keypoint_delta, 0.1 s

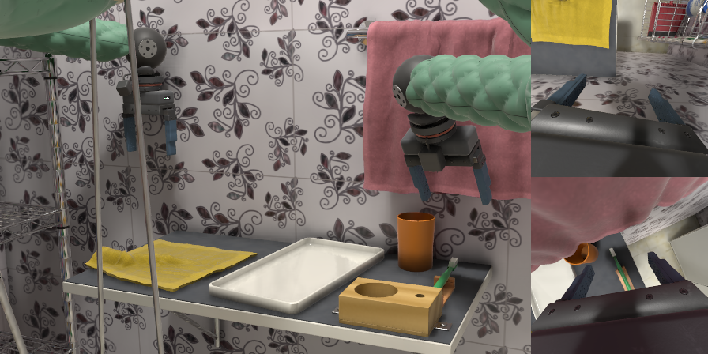R 304 251 1119, 34 89 31, 77 -7 -63, 95. L -251 212 1478, 0 100 0, -80 0 60, 110. Camera 410, 0 19 98, 100 3 0

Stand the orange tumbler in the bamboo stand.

R467531508506473534516481546 L500500500501500500501500500
